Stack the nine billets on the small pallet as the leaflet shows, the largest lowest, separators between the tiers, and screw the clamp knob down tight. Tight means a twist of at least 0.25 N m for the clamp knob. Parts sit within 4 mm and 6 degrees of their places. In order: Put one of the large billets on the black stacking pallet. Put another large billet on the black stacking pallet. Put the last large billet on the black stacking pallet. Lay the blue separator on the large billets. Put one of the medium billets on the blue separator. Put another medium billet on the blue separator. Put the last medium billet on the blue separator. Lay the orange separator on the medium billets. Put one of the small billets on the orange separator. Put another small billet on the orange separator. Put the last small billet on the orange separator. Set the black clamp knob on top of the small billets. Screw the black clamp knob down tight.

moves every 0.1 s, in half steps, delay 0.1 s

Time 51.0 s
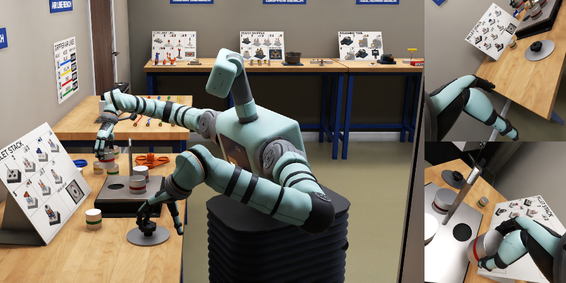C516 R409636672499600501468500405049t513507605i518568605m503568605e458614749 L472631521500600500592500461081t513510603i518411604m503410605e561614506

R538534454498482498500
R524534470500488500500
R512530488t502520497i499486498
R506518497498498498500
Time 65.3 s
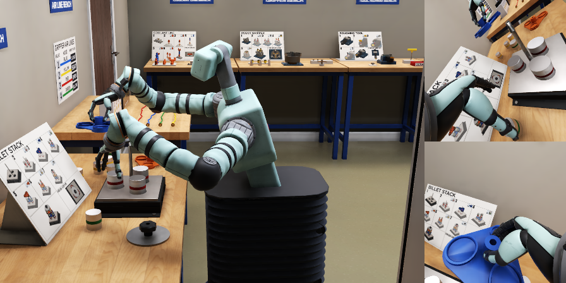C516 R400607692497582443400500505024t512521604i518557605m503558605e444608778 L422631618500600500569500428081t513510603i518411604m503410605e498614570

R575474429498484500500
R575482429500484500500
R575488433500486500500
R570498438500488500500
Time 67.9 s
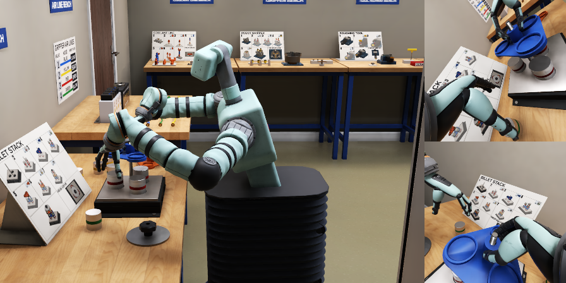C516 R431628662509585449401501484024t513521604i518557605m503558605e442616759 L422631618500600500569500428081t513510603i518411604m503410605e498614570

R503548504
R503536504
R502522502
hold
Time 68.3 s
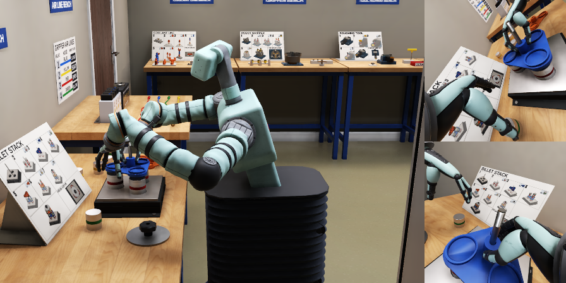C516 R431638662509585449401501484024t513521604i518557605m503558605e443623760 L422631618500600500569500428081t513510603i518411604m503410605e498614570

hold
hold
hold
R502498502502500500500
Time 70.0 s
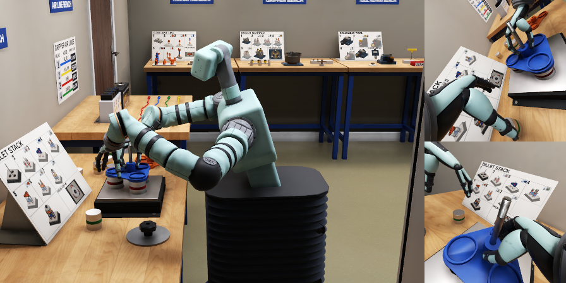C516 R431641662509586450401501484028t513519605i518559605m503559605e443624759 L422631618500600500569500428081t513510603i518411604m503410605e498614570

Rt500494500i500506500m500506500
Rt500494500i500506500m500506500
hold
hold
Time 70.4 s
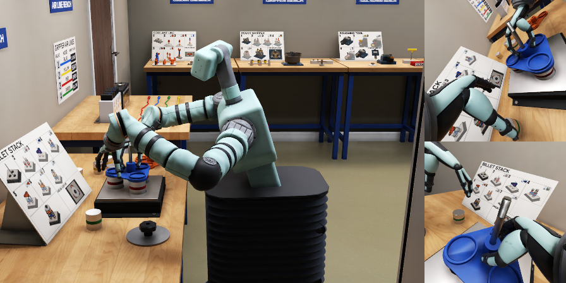C516 R431641662509586450401501484040t513513605i518566605m503566605e443624759 L422631618500600500569500428081t513510603i518411604m503410605e498614570

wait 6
R503492504
R500472514
R496454531502498502500
R484456555507490503500
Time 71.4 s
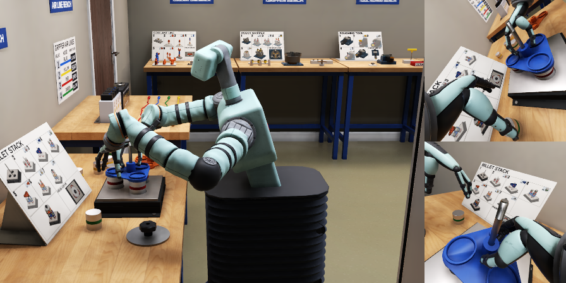C516 R431639663509586450401501484041t513512605i518566605m503566605e443622760 L422631617500600500569500428081t513510603i518411604m503410605e498614570

R470466575512482502500t500498500i500502500m500502500e503486562
R460484587521476505500t500492500i500508500m500507500e507496566
R456502589525472507500t500490500i500510500m500509500
R454510587526468510500t500492500
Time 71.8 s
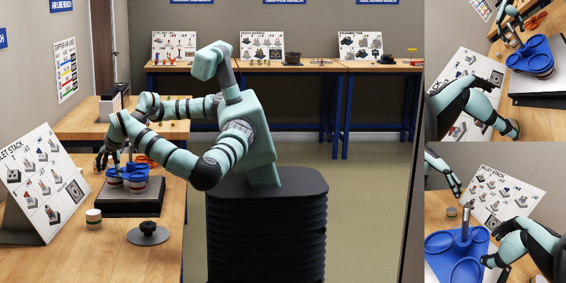C516 R425632678512591460404500472046t513510605i518568606m503569605e443618773 L423631618500600500569500428081t513510603i518411604m503410605e498615570

R454514587528466512500
R456516589528464514500
R456518587525466517500
R457522583521470517500
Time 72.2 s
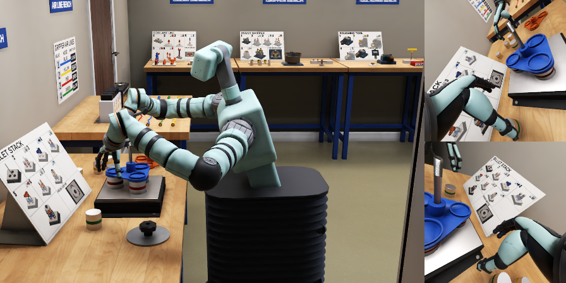C516 R412637701510598486416500445061t512502605i518576605m503575605e448620789 L423631618500600500569500428081t513510603i518411604m503410605e498615570

R464526576518476514500
R472530561514482510500e518528524
R480532543509486509500
R489532524507492505500
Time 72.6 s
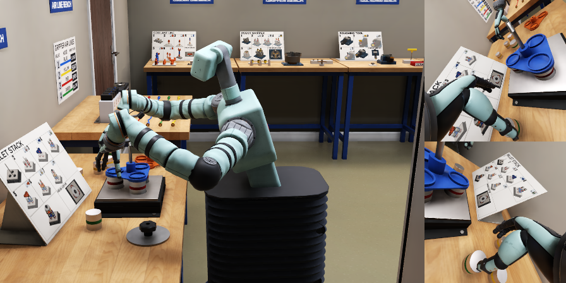C516 R405643715502600497426500432061t512502605i518576605m503575605e452623795 L422631618500600500569500428081t513510603i518411604m503410605e498615570

R499528506
R504514499
hold
R502498502
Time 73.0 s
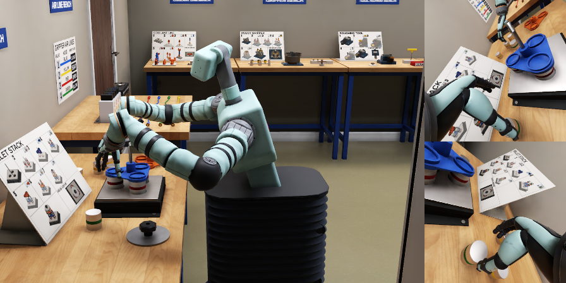C516 R403649718500600500429500430061t512502605i518576605m503575605e453627796 L422631618500600500569500428081t513510603i518411604m503410605e498615570

hold
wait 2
R500520502t500501500m501500500
R500544502498500502500t500505500i500497500m501498500
R500550502t500502500i500498500m500499500
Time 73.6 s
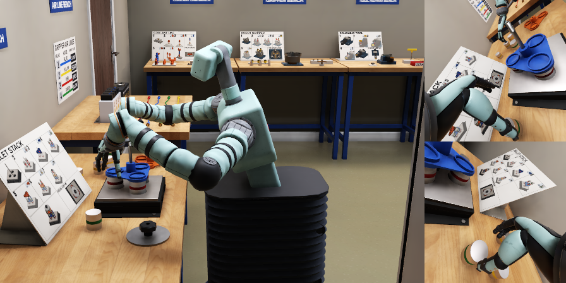C516 R403653718500600500429500430061t512502605i518576605m503575605e455631797 L423631618500600500569500428081t513510603i518411604m503410605e498615570

R502548502t500503500i500498500m500498500
R502540502t500499500m500499500
R502528500
R501496504t500499500
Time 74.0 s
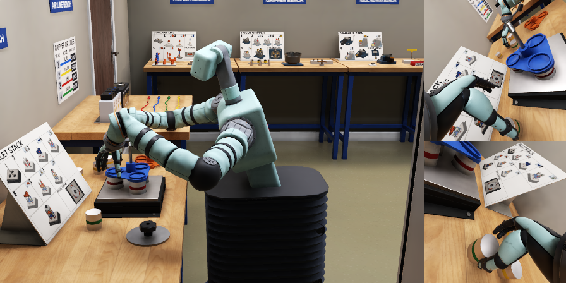C516 R403661718499600500429499430056t513505605i518574605m504574605e456634797 L422631617500600500570500428081t513510603i518411604m503410605e498614570

R501496504 L503494504
Rm500501500
R502496502500500502500
hold
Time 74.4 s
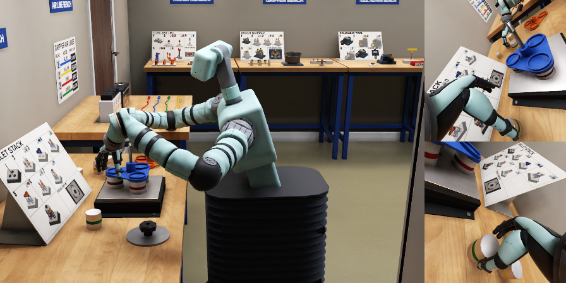C516 R403660718499600500429499430057t513504605i518574605m504574605e456635797 L422631617500600500569500428081t513510603i518411604m503410605e498614570

hold
Re496490501
Re497482505
hold
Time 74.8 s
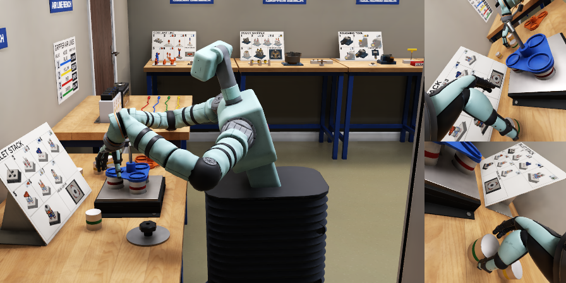C516 R403661718499600500429499430057t513504605i518574605m504574605e456634797 L422631618500600500569500428081t513510603i518411604m503410605e498615570

R502496502
R502498502500500498500
hold
hold
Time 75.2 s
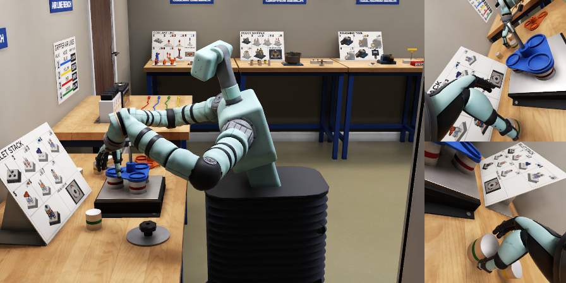C516 R403660718499600500429499430057t513504605i518574605m504574605e456632798 L423631618500600500569500428081t513510603i518411604m503410605e498614570

R502498502 L502498502
R502500502 L502500502
Re507496493 Le499500504
Re515486490 Le501494506
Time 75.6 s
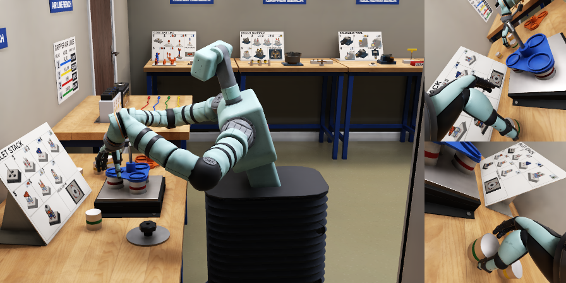C516 R403661718500600500429500430057t513504605i518574605m504574605e456632797 L422632618500600500569500428081t513510603i518411604m503410605e498614570

Re519482489 Le503492508
R504502501e520484487 Le501496510
Re520480487 Le503494510
Re518478485 Le503490510
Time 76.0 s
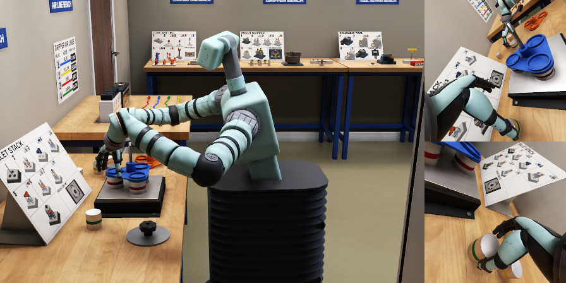C516 R403660718499600500429499430057t513504605i518574605m504574605e460628796 L423631618500600500569501428081t513510603i518411604m503410605e500612571

R502500502e516482488 L502498502e503492510
R502496502e512484488 Le501494510
R502494502e509488491 L502496502e501496508
Re505494493
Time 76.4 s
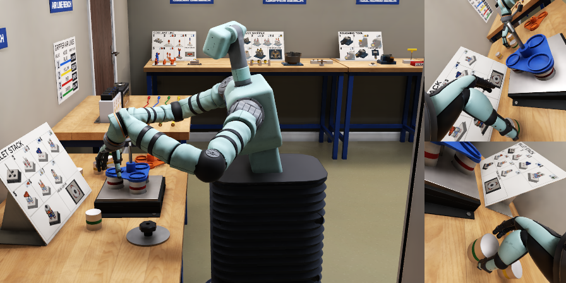C516 R403660718500600500429500430057t513504605i518574605m504574605e463623794 L423631618500600500569500428081t513510603i518411604m503410605e501610573

hold
hold
hold
hold
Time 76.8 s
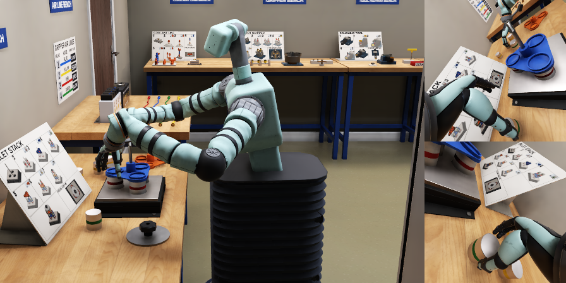C516 R403661718500600500429500430057t513504605i518574605m504574605e464622793 L422632618500600500569500428081t513510603i518411604m503410605e502609573

hold
R504510499
R504522499
R504514501
hold
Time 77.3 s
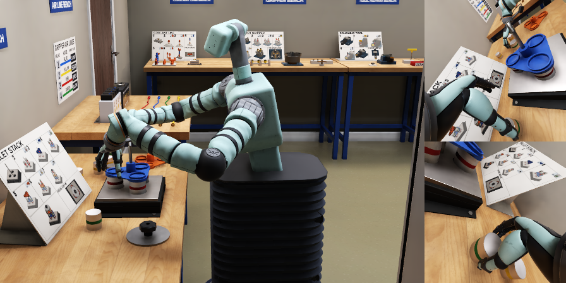C516 R403663718499600500429500430057t513504605i518574605m504574605e465624793 L423631618500600500569500428081t513510603i518411604m503410605e502609573

R502498502
hold
Rt500502500i500498500m500497500
R502498500500500498500t500508500i500492500m500492500
Rt500511500i500488500m500488500
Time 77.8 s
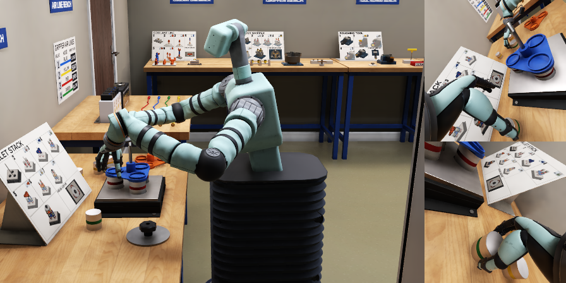C516 R403664718500600500429500430052t513506605i518571605m504572605e465624793 L422631618500600500569500428081t513510603i518411604m503410605e502609573

Rt500511500i500489500m500489500
Rt500500499i499500500m500501500
Rt501506499i499498499m500501499
Rt501513498i499494499m500499499
Rt501516498i500491499m500496499
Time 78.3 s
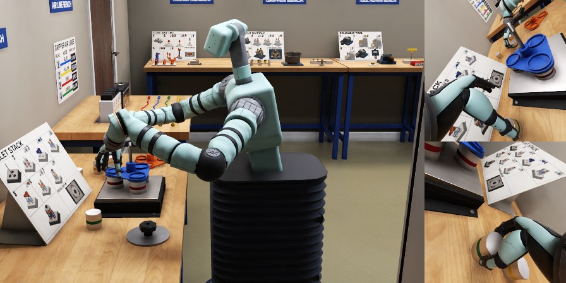C516 R403664718500600500429500430044t513510604i517566606m504567605e465624793 L422631618500600500569500428081t513510603i518411604m503410605e502609573

R502492502t501517498i500488499m500493499
R504468501i500488498m500492499
R508440499
R523420493t500517497 L504496501
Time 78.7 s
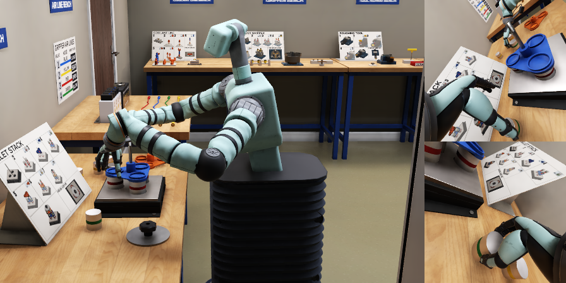C516 R403662718500600500429500430041t513512604i518566606m503566605e464623793 L422631618500600500569500428081t513510603i518411604m503410605e502609573

R540410482m500494499
R555414472
R567424462
R572434455
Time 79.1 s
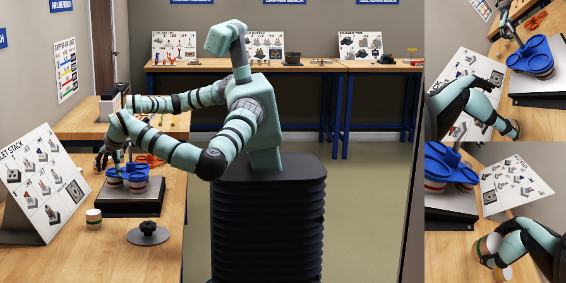C516 R411645714500600500429500430041t512512605i518565605m503566605e462614795 L423631618500600500569500428081t513510603i518411604m503410605e502609573

R576442449
R576448441
R576454437
R575460431
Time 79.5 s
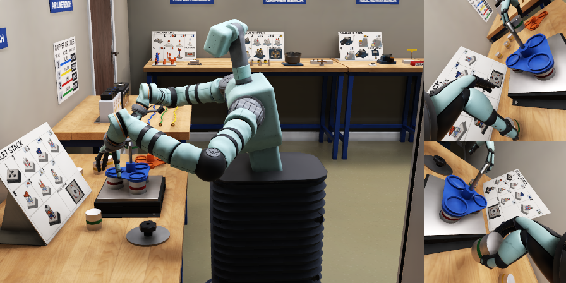C516 R429631701500600500428500430041t512512604i518565605m503566606e455604787 L423631618500600500569500428081t513510603i518411604m503410605e502609573

R570464427
R566466422
R557468417e479470410
R544470411
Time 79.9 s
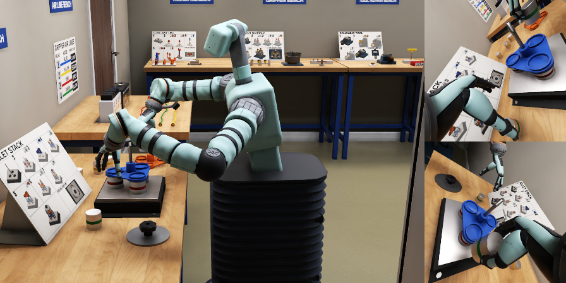C516 R443625686500600500428500430041t512512604i518565605m503566606e450597775 L423631618500600500569500428081t513510603i518411604m503410605e502609573

R531474407
R509480404
R484486405
R464504420
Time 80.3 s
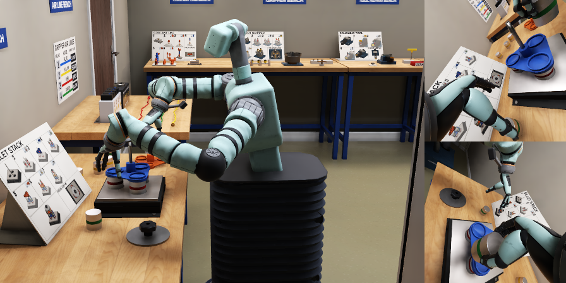C516 R449620665501600501429501430041t512512604i518565605m503566606e449591753 L423631617500600500569500428081t513510603i518411604m503410605e502609573

R453524440
R459538465
R474546486
R488542498
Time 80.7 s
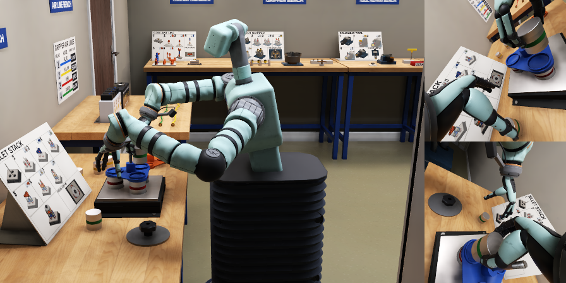C516 R440626650501600501429501430041t512512604i518565605m503566606e451595740 L422631617500600500569500428081t513510603i518411604m503410605e502609573

R496530503498500502500
R501516504
hold
hold
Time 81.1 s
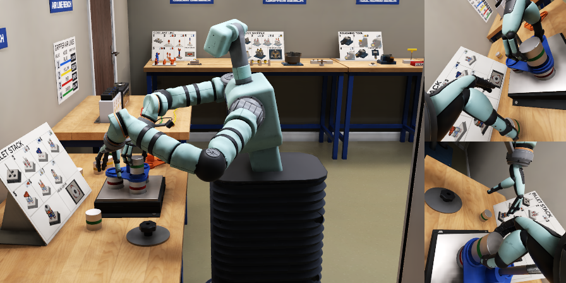C516 R439633649500600500429500430041t512512604i518565605m503566606e452600740 L423631618500600500569500428081t513510603i518411604m503410605e502609573

hold
hold
R502500502
R502504502
R503510504
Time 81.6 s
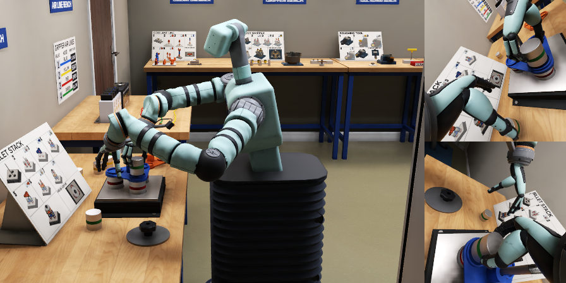C516 R438634649500600500429500430041t512512604i518565605m503566606e452600740 L423631618500600500569500428081t513510603i518411604m503410605e502609573

R503514504
R502508502
hold
hold
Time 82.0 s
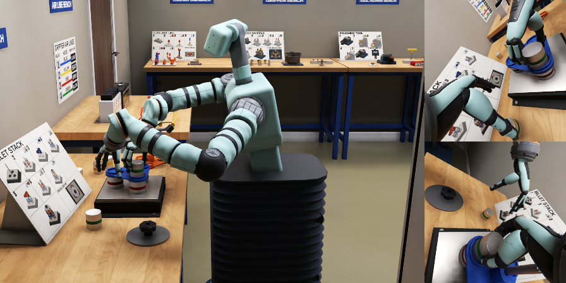C516 R438637649500600500429500430041t512512604i518565605m503566606e452602740 L423631618500600500569500428081t513510603i518411604m503410605e502609573

R503498504t501513499i499492499m501495499 L488512488500504500500t500498501i500502501m500503500
Rt500504500i500497500m500498500 L472530474500508500500t500492501i500508501m500508500
R500498502t500499500i500501500m500501500 L459540467500508500500t500489501i500511501m500512500
R500494502t500499500i500501500 L453542466498508500500t500493500i500507500m500510500
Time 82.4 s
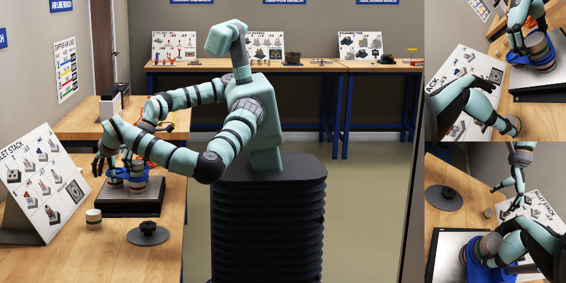C516 R438637649500600500429500430043t512511605i518566605m503566606e452602740 L418636613500600501567501425077t513506604i518417606m503416605e500612575

R502470502t500499500i500502500m500502500 L460542473t500495500i500504500m500505500
R503442504t500498500i500503500m500503500 L473540482498502502500t500496500i500502500
R499418508500504500500t500495500i500506500m500506500 L486532490498502502500t500483500i500511500m500505499
R492406517500508500500t500494500i500507500m500507500 L498526498t500496500i500502500m500501500
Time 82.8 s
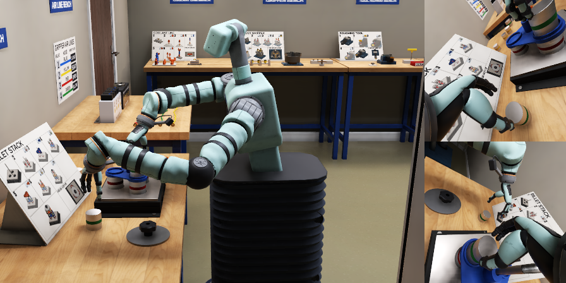C516 R438629650500600500428500430048t512508605i518568605m503569606e452599740 L410646608500600501564501423062t513498604i518423605m504423605e494617579

R479410539500510500500t500496500e493456521 L502512502t500502500i500499500
R468426561500510500500
R463454580500510500500
R461478592500512500500t501500500
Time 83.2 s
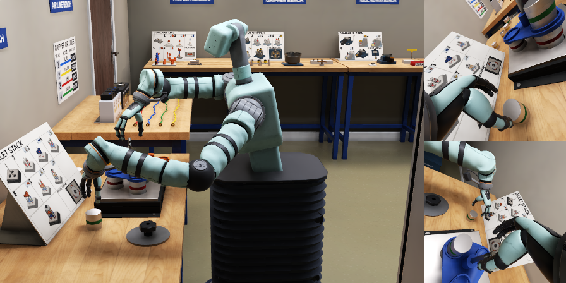C516 R431611662500600500423500437058t512504605i518574605m503575606e449587750 L410649608500600500564500423060t513497605i518424606m504424605e494619580

R465500598500514500500 L502498502
R472514599502514500500
R478524598502512500500
R480532598502512500500
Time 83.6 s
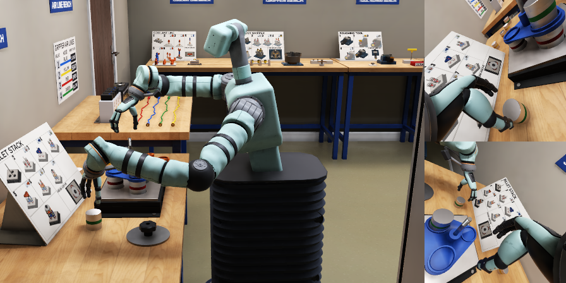C516 R424614684500600499417499445058t513504605i518574605m503575606e449590769 L410649608500600500564500423060t513497605i518424606m504424605e494619580

R484538597500510500500e518540582
R486542597500510500500e524544581
R488544597502510500500
R491544594502508498500
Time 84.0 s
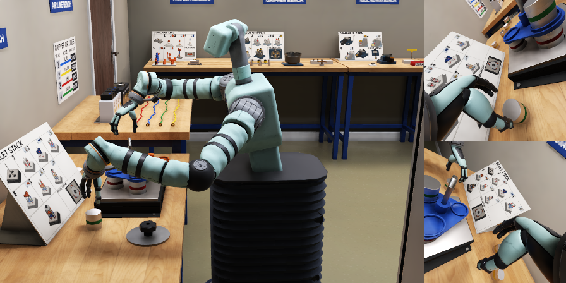C516 R420622702499600499413499451058t513504605i518574605m503575606e453596783 L410649608500600500564500423060t513497605i518424606m504424605e494619580

R491544592502506498500
R493544590502506500500
R494540584
R492534574500504500500
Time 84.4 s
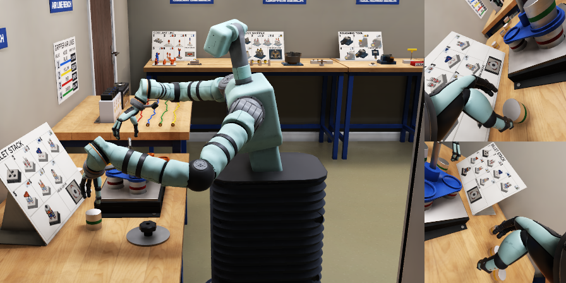C516 R418632722500600500411500455058t513504605i518574605m503575606e462603801 L410649608500600500564500423060t513497605i518424606m504424605e494619580

R492524560500504500500
R494516545
R497508525
hold
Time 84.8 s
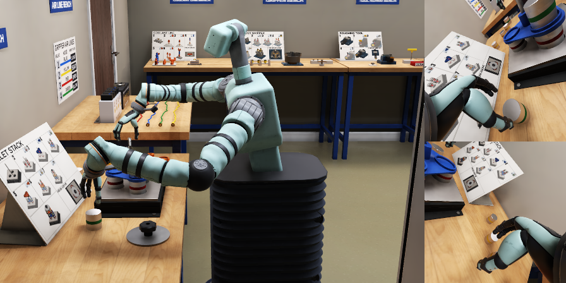C516 R416638734499600500410499456058t513504605i518574605m503575606e470606811 L410649608500600500564500423060t513497605i518424606m504424605e494620580

R502498502500502500500
hold
R502496500
hold
hold
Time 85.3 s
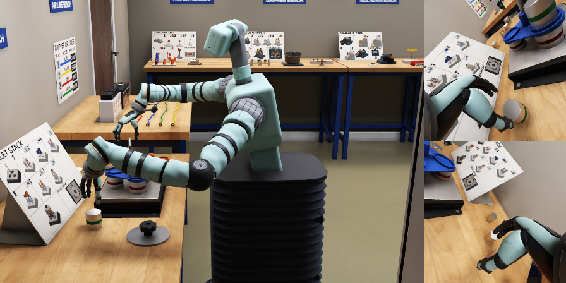C516 R416638734500600500410500457058t513504605i518574605m503575606e470606811 L410649608500600500564500423060t513497605i518424606m504424605e494619580

R502498500
hold
R500498500
hold
R502496500
hold
L502508500t500498500i500501500m500501500
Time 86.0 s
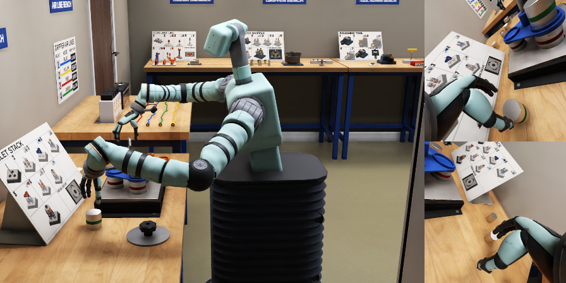C516 R416638734500600500410500457058t513504605i518574605m503575606e470606811 L410649608500600500564500423060t513497605i518424606m504424605e494619580

L502530500t501486500i500509500m500505500
L500544500t500497500i500502500m500501500
L500548502t501484499i500510500m500507500
L502544502t499506500i500497500m500499500
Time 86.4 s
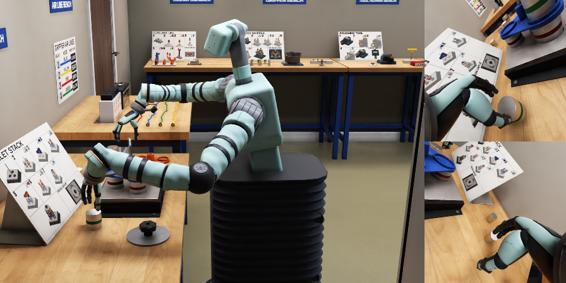C516 R416638734500600500410500457058t513504605i518574605m503575606e470606811 L410656607500600500564500423049t513489605i518429606m504427605e494623581

L502534502
L502520502t499509500i500495500
L502506502
Lt500502500
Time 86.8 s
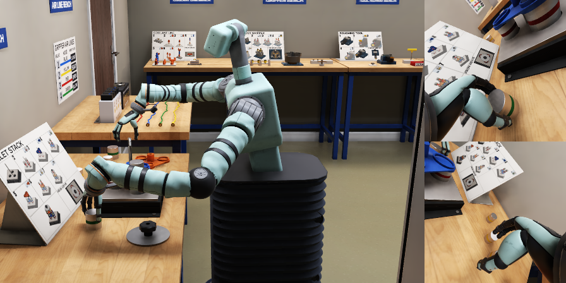C516 R416638734500600500410500457058t513504605i518574605m503575606e470606811 L409664607500600500564500423055t512494605i518427606m504426605e495627583

Lt501500500
hold
Lt500496500i500503500m500506500
L502496502t500491500i500509500m500511500
Lt500490500i500510500m500512500
L502496502t500491500i500510500m500505500
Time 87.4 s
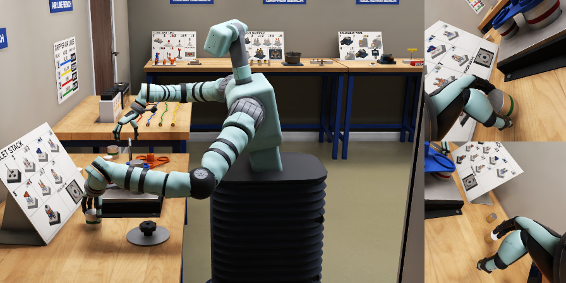C516 R416638734500600500410500457058t513504605i518574605m503575606e470606811 L409664608500600500564500423050t513493605i518429606m504431605e495627583

Lt500500499i500500499m500500499
L502496502t501493499i500502499m500502499
Lt501487498i500506499m500504499
Lt501485498i500508499m500505499
L503480504t501483498i499511499m500508499
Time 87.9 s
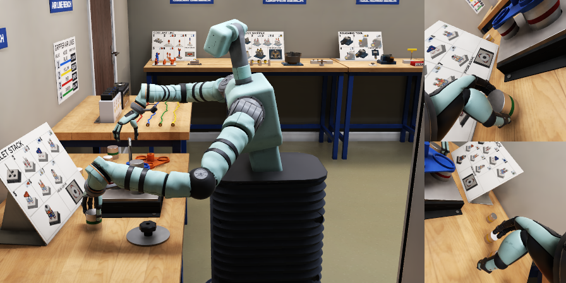C516 R416638734500600500410500457058t513504605i518574605m503575606e470606811 L409664608500600500564500423042t513489604i518433605m503434605e495627583

L505454505i499512498
L513432518500504500500m500509498
L520418542500508500500t500483497
L517416562500510500500m501507498
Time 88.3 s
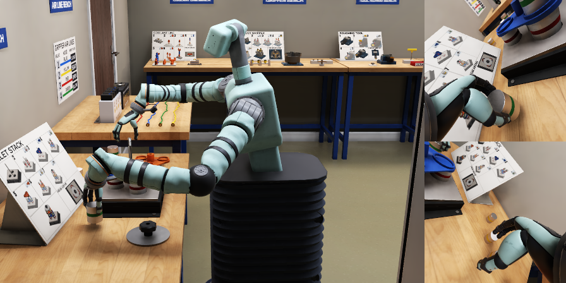C516 R416638734500600500410500457058t513504605i518574605m503575606e470606811 L411656609500600500563500422041t513489605i517435605m503436605e495623581

L508420574500510498500e467476509
L502426583500510498500
L499434589502512500500
L501440591502510502500
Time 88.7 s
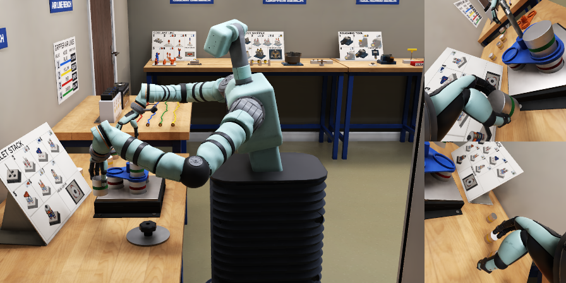C516 R416638734500600500410500457058t513504605i518574605m503575606e470606811 L412638627500600499556499417041t513489605i517435605m504436605e487615583

L505446594500508502500
L512458595500506500500
L518474594502504500500
L522490584502504500500
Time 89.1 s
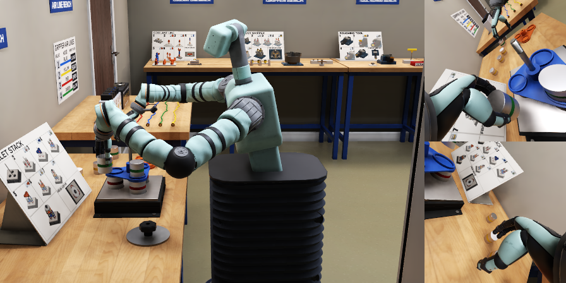C516 R416638734500600500410500457058t513504605i518574605m503575606e470606811 L413629646500600499551499414041t513489605i517435605m504436605e479612587

L524504567
L519516546e489526522
L511522521e498530514
L505520505502502500500e503520506
